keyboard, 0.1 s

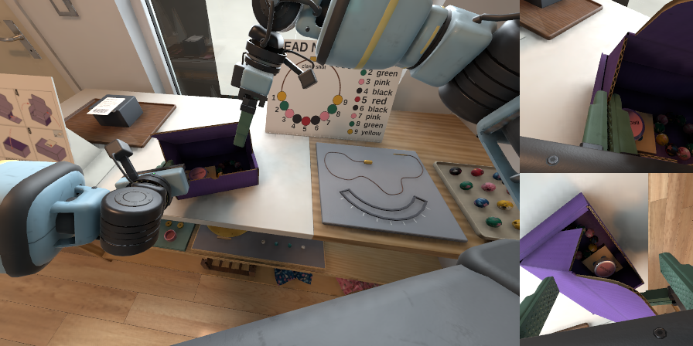R -33 240 339, -30 94 -13, -9 -16 -98, 105. L -219 325 302, -21 43 88, 97 -1 24, 2. Base. Head -13 49. Camera 1259, 0 76 65, 100 0 0

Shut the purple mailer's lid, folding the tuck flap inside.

R> a21 f4 s4 k1 q4 l1 L> x2
